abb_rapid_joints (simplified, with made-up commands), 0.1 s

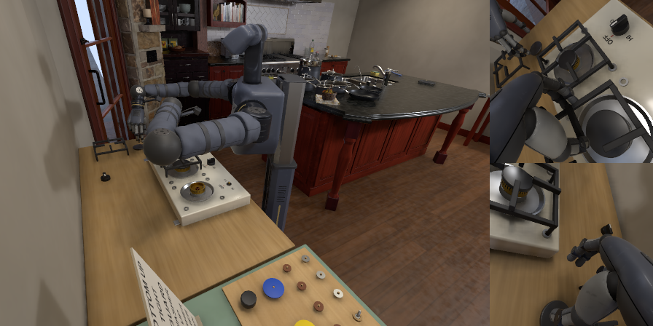R joints 75 49 -74 80 111 -76 -63, 560 -232 90, -1 -3 -100, 3 100 -3, 72, tips 15 3 124, 24 90 125, 6 90 125, -10 40 66, -21 39 60. L joints 93 38 -89 130 81 -65 27, 369 30 144, -5 14 -99, -38 91 15, 47, tips 16 -16 125, 24 -77 125, 7 -77 125, -10 -43 56, -22 -42 51. Torso joints 673. Base. Camera 224 1011 645, -14 -85 -50, -99 13 5
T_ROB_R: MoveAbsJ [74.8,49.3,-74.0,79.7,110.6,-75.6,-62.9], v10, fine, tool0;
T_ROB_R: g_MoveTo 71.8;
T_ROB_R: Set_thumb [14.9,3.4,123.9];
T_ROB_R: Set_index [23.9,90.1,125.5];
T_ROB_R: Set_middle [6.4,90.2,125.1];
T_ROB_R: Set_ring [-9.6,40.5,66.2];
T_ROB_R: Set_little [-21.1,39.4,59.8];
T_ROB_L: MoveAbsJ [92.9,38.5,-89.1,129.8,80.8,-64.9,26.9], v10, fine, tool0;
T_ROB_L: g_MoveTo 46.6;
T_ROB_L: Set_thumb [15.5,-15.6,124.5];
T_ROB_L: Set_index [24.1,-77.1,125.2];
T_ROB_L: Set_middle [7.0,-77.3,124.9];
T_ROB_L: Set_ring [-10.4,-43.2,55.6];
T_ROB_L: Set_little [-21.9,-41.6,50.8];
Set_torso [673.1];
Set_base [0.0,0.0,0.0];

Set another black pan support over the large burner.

T_ROB_R: MoveAbsJ [71.9,47.6,-73.5,70.4,111.4,-73.4,-68.9], v400, fine, tool0;
T_ROB_R: g_MoveTo 72.2;
T_ROB_R: Set_thumb [14.9,3.3,123.9];
T_ROB_R: Set_index [23.9,90.3,125.5];
T_ROB_R: Set_middle [6.9,90.2,125.0];
T_ROB_R: Set_little [-20.7,39.4,60.0];
T_ROB_L: MoveAbsJ [91.7,33.9,-90.7,129.4,76.7,-64.7,31.7], v200, fine, tool0;
T_ROB_L: g_MoveTo 31.8;
T_ROB_L: Set_thumb [18.2,-53.2,113.4];
T_ROB_L: Set_index [21.5,-57.6,121.2];
T_ROB_L: Set_middle [6.0,-58.7,119.1];
T_ROB_L: Set_ring [-10.6,-43.5,55.4];
T_ROB_L: Set_little [-21.5,-41.5,50.7];
Set_torso [671.3];
Set_base [0.1,0.0,0.0];
